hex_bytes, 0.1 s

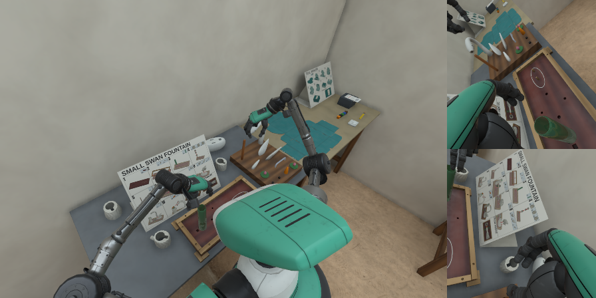R 173 615 781, 1 100 0, -100 1 -4, 31, tips 15 23 125, 23 69 125, 6 70 125, -10 40 66, -22 39 60. L -64 706 481, -3 100 3, -72 0 -69, 85, tips 15 4 125, 24 -97 126, 7 -97 125, -9 -40 66, -21 -39 60. Base. Camera 889, 3 67 74, 100 -4 0

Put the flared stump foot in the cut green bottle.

800800800800800800AC680080080080080080080080080080080080080080080072886675E82482B75C1C7800800800800800800800800800800800800800800800800800800
